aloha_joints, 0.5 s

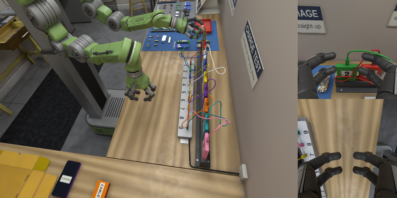R joints 25 5 84 23 122 145 -82, 520 -397 158, 0 0 -100, -100 0 0, 24, tips 19 -20 131, 18 20 131, -18 19 130, -18 -20 131. L joints -14 2 49 53 146 41 -77, 774 83 192, 96 0 -30, 0 -100 0, 54, tips 19 38 133, 18 -32 134, -18 -33 134, -18 32 134. Torso joints 680. Base. Camera 720 -849 756, -22 58 -78, 97 18 -14
[-0.245, 0.041, 0.862, 0.932, 2.550, 0.708, -1.339, 0.43, 0.019, 0.038, 0.133, 0.018, -0.032, 0.134, -0.018, -0.033, 0.134, -0.018, 0.032, 0.134, 0.429, 0.083, 1.467, 0.400, 2.134, 2.535, -1.439, 0.19, 0.019, -0.020, 0.131, 0.018, 0.020, 0.131, -0.018, 0.019, 0.130, -0.018, -0.020, 0.131, 0.680, 0.000, 0.000, 0.000]

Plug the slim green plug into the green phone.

[-0.300, -0.304, 1.093, 1.185, 2.505, 1.010, -1.471, 0.63, 0.019, 0.048, 0.147, 0.018, -0.048, 0.146, -0.018, -0.048, 0.146, -0.018, 0.048, 0.146, 0.427, 0.087, 1.462, 0.400, 2.135, 2.532, -1.436, 0.19, 0.019, -0.021, 0.131, 0.018, 0.020, 0.131, -0.018, 0.020, 0.130, -0.018, -0.020, 0.131, 0.680, 0.000, 0.000, 0.000]
